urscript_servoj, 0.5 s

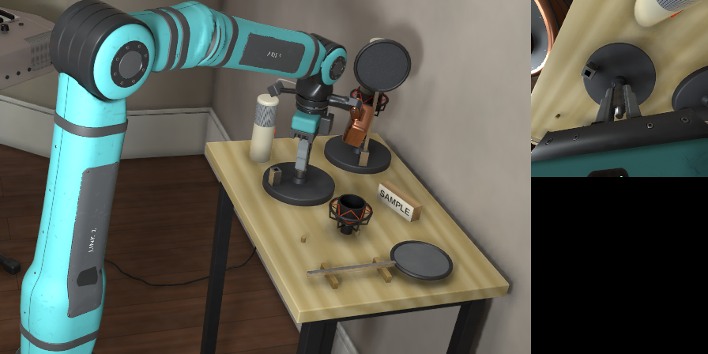R joints -37 2 108 0 70 66, 545 358 62, 0 0 -100, 49 87 0, 17. Camera 50 -1130 944, 23 83 -51, 97 -20 12
servoj([-0.6382, 0.0405, 1.8777, -0.0035, 1.2220, 1.1496])
rq_move(216)

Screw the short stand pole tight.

servoj([-0.6371, 0.0421, 1.8770, -0.0005, 1.2242, 2.4046])
rq_move(255)
